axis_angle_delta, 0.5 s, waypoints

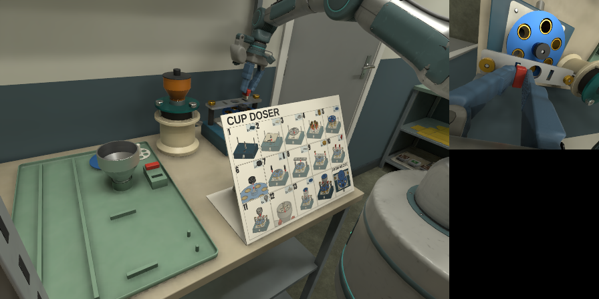R 766 -57 189, -2 24 -97, 0 97 24, 17. Base. Camera -3 557 483, 70 -50 -50, -54 -84 8

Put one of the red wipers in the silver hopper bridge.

position: -0.1 0.2 0.0; rotation: 0.11 -0.99 -0.02 0.4; gripper: 0.0
